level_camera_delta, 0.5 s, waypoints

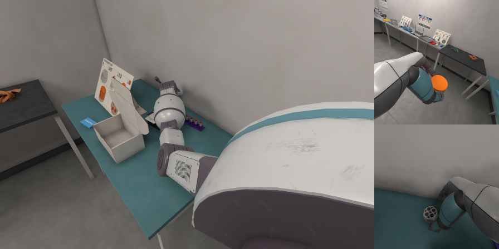R -112 619 1015, -39 82 42, 73 0 69, 54, tips 21 7 154, 21 109 155, 8 54 93. L -638 292 -83, 3 71 71, 100 -1 -3, 31, tips 21 -22 153, 22 -92 154, 9 -55 79. Base. Head -59 40. Camera 689, 0 64 77, 100 0 0

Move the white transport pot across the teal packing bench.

R487542519500499500492t500504499i500496500m500500500 L500500500499501500485t503466491i505533491m500500500 B500500500 E500500
